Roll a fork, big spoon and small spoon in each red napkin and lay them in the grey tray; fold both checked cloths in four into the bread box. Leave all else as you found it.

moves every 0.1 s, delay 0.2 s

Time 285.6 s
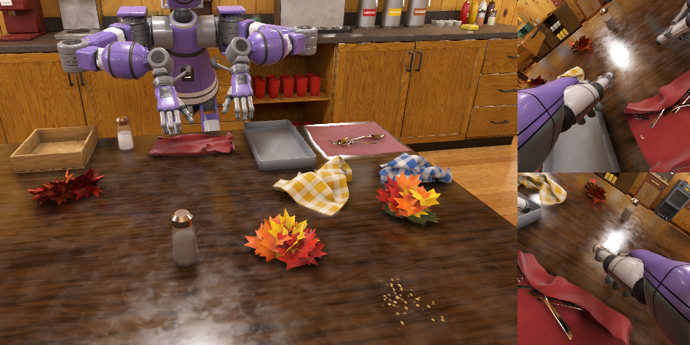C526 R437611544510600502517500401000t564595580i523581605m505584611r486579606e353560582 L485605560500600498483502598000t564404580i523419605m505416611r487422606e542555631

R533506494500500496500e528506494 L538493510
R536508496 L538494511
R537510498 L537495511
R538510499 L536496510
R536511500 L533497509
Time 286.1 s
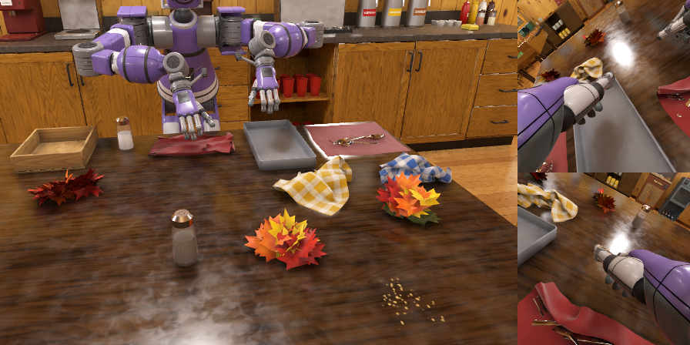C526 R454613540517599503517500401000t564595580i523581605m505584611r486579606e367563578 L505601565500600498483502599000t564404580i523419605m505416611r487422606e550552649

R530512501e529506501 L529497508
R523514502e522506502 L523498506
R517514502e516506502 L515498504
R510516503 L509500503
R506516504 L506500501
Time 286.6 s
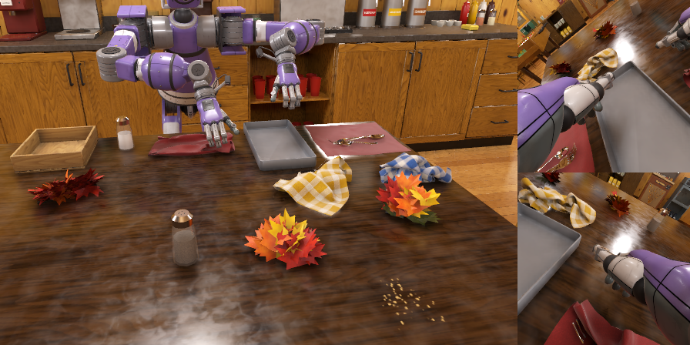C526 R471619540517598503517500401000t564595580i523581605m505584611r486579606e384566578 L521599570500600499483502599000t564404580i523419605m505416611r487422606e552552662

R504514504 L503500500
R504512503 L502500500
R503509502 L502500501
R502505502
R500502501
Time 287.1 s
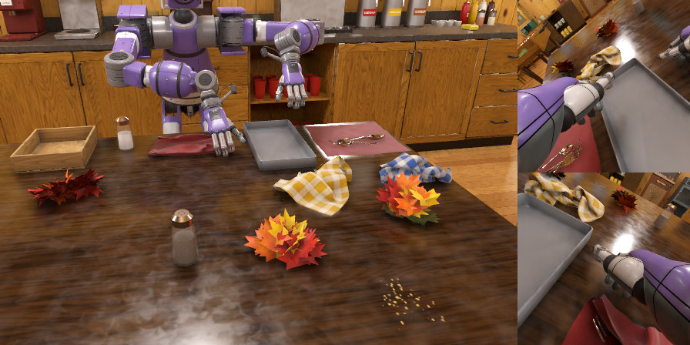C526 R475627541517598503517500401000t564595580i523581605m505584611r486579606e388571579 L524599570500600499483501599000t564404580i523419605m505416611r487422606e553552664

R500501500 L500500500
hold
hold
R500500502
R499500504
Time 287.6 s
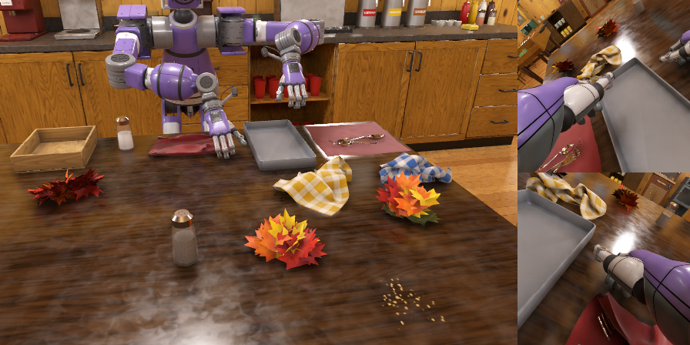C526 R475628542517598502517499401000t564595580i523581605m505584611r486579606e388572579 L525599571500600499483501599000t564404580i523419605m505416611r487422606e553552664

R498500507
R498500508
R498500509
R498501509
R498501509
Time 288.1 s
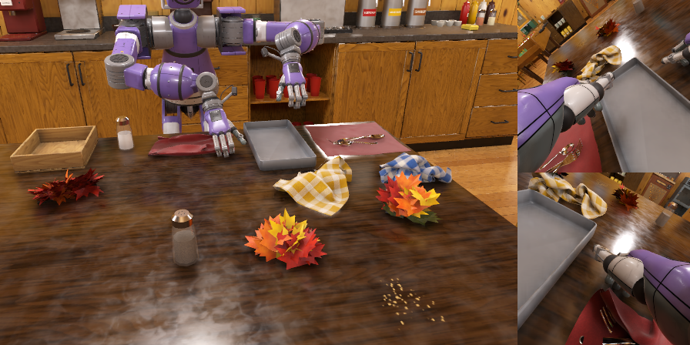C526 R475628544517598502517499401000t564595580i523581605m505584611r486579606e387572579 L525599571500600499483501598000t564404580i523419605m505416611r487422606e553552664

R499500509e497497499
R499499509
R499497507
R498495505
R499492503
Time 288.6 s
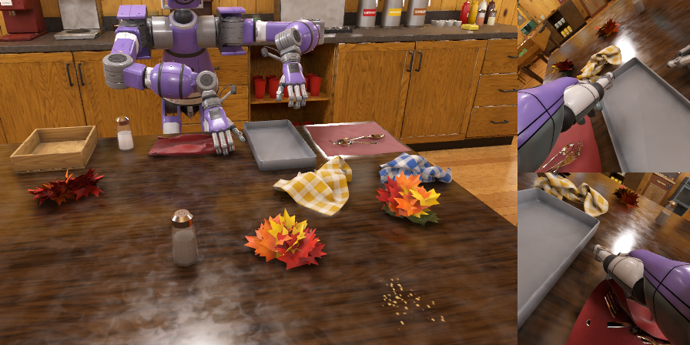C526 R474628549517598502517499401000t564595580i523581605m505584611r486579606e386572579 L525599571500600499483501598000t564404580i523419605m505416611r487422606e553552664

R499491503
R499491503
R499492504
R498492504
R498493505
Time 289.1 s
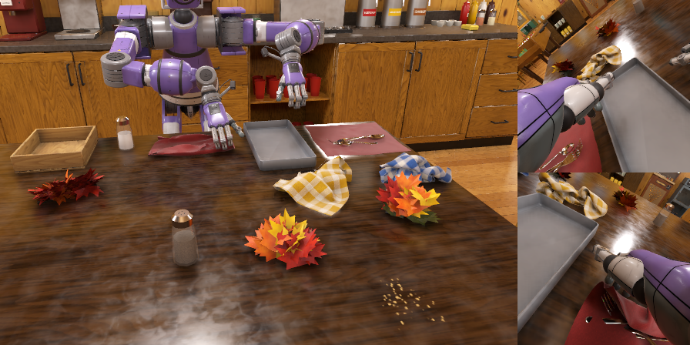C526 R473625551517598502517499401000t564595580i523581605m505584611r486579606e385570579 L525599571500600499483501598000t564404580i523419605m505416611r487422606e553552664

R498493505
R499494504
R499496502
hold
R500499501
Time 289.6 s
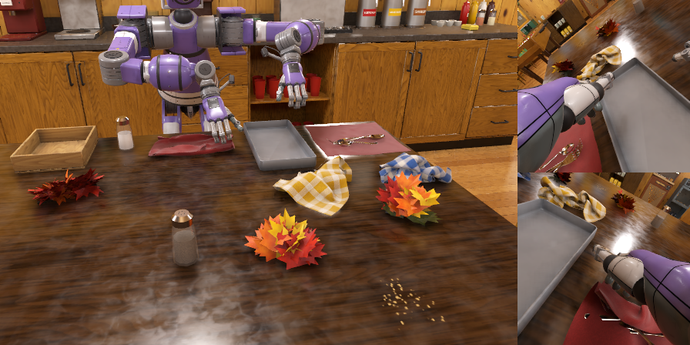C526 R472621554517598502517499401000t564595580i523581605m505584611r486579606e384569578 L525599571500600499483501598000t564404580i523419605m505416611r487422606e553552664

hold
hold
hold
hold
hold
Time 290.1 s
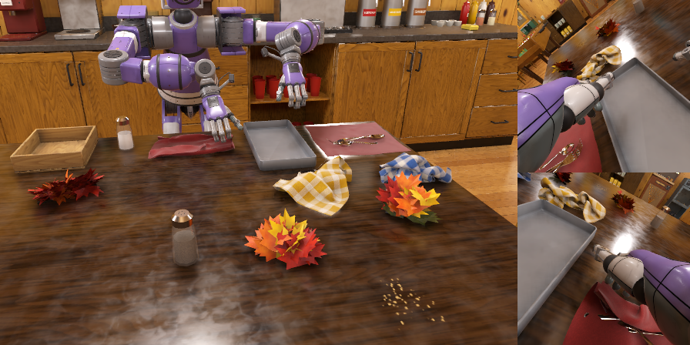C526 R472620554517598502517499401000t564595580i523581605m505584611r486579606e383569578 L525599571500600499483501598000t564404580i523419605m505416611r487422606e553552664

R498497499500499500500 L498500499500501500500
R495494497500497501500 L495500498500502500500
R491488494499496503500 L490501495500504500500
R487484491499495504500e489483497 L486501493501506500500
R482481490499493505500 L482501492501507500500
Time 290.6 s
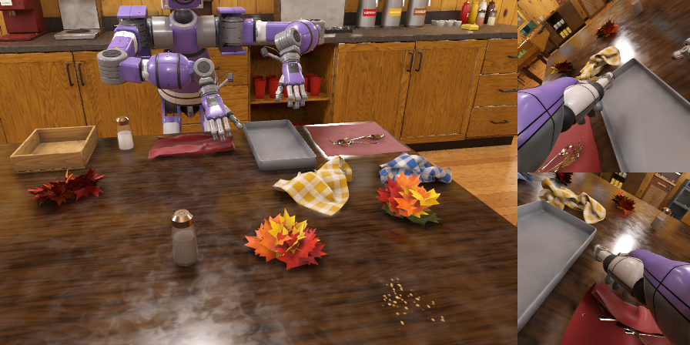C526 R471619554517599503519499402000t564595580i523581605m505584611r486579606e382568578 L524599570500600499484501599000t564404580i523419605m505416611r487422606e553552663

R478480489499492506500 L479501491500508500500
R477485490499492505500 L476503489500508500500
R475490491499492504500 L473504488500508500500e496498479
R472495491499492503500 L470505487500508500500
R471498492499493503500 L470504487500507500500
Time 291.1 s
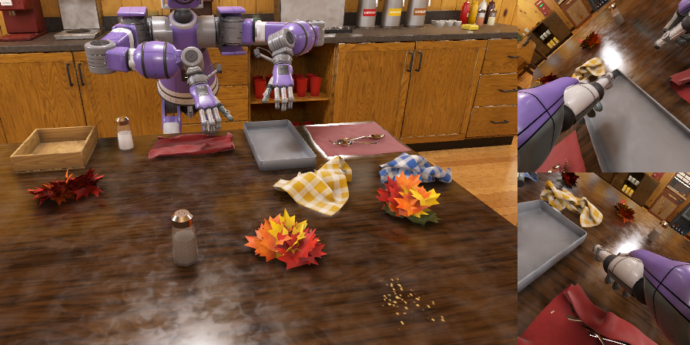C526 R461610549508600502531499405000t564595580i523581605m505584611r486579606e374560577 L514600566500600499497501600000t564404580i523419605m505416611r487422606e552553656

R471499493499493503500e472494505 L469506487500507501500
R471500493499492502500e472493506 L468506487500508501500
R474500494499493502500e474497507 L471505488500507500500
R477500495499495502500e478500507 L476504490500505500500
R483500496500496501500e485499505 L483503492500504500500
